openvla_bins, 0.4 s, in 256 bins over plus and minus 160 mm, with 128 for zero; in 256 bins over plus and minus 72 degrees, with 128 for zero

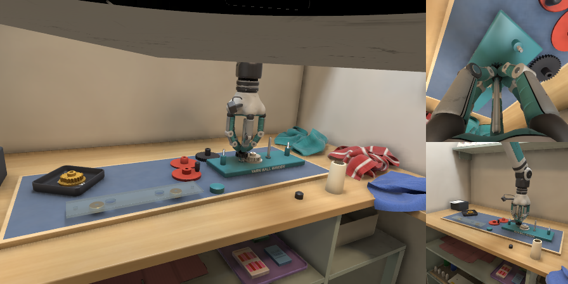R 83 10 753, -5 96 27, -17 -27 95, 12, tips 0 -13 146, 14 -4 146, 9 11 146, -9 12 146, -13 -5 146. Camera 289, 5 -96 -27

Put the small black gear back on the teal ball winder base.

128 137 130 128 128 128 0 128 128 128 128 128 128 128 128 128 128 128 128 128 128 128
